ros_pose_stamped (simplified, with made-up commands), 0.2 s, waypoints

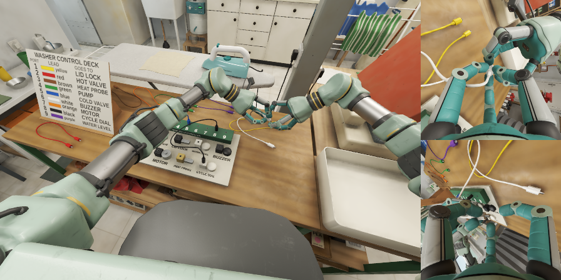R 591 -166 933, 0 71 -71, -87 -35 -35, 33, tips 0 -24 130, 21 12 133, -21 12 132. L 599 -144 956, -7 -83 -55, 1 -55 84, 8, tips 0 11 146, 14 -4 147, -6 -8 145. Base. Camera 103 7 1408, 62 7 -78, 12 -99 0
right_pose: {position: {x: 0.5913, y: -0.1664, z: 0.9330}, orientation: {x: -0.799, y: 0.465, z: 0.192, w: 0.330}}
right_gripper: {position: 0.0330}
right_thumb: {thumb_x: 0.0000, thumb_y: -0.0243, thumb_z: 0.1301}
right_index: {index_x: 0.0213, index_y: 0.0122, index_z: 0.1326}
right_middle: {middle_x: -0.0214, middle_y: 0.0124, middle_z: 0.1322}
left_pose: {position: {x: 0.5986, y: -0.1443, z: 0.9557}, orientation: {x: 0.880, y: -0.009, z: -0.032, w: 0.475}}
left_gripper: {position: 0.0075}
left_thumb: {thumb_x: 0.0000, thumb_y: 0.0109, thumb_z: 0.1456}
left_index: {index_x: 0.0141, index_y: -0.0044, index_z: 0.1468}
left_middle: {middle_x: -0.0058, middle_y: -0.0077, middle_z: 0.1445}
base: {forward: 0.0000, left: 0.0000, turn_left: 0.000}

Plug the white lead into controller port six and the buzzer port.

right_pose: {position: {x: 0.5929, y: -0.1650, z: 0.9342}, orientation: {x: -0.799, y: 0.464, z: 0.192, w: 0.331}}
right_gripper: {position: 0.0403}
right_thumb: {thumb_x: 0.0000, thumb_y: -0.0349, thumb_z: 0.1354}
right_index: {index_x: 0.0208, index_y: 0.0120, index_z: 0.1320}
right_middle: {middle_x: -0.0222, middle_y: 0.0118, middle_z: 0.1323}
left_pose: {position: {x: 0.5947, y: -0.1480, z: 0.9559}, orientation: {x: 0.879, y: -0.010, z: -0.037, w: 0.475}}
left_gripper: {position: 0.0222}
left_thumb: {thumb_x: 0.0000, thumb_y: -0.0120, thumb_z: 0.1307}
left_index: {index_x: -0.0201, index_y: 0.0115, index_z: 0.1201}
left_middle: {middle_x: 0.0188, middle_y: 0.0107, middle_z: 0.1223}
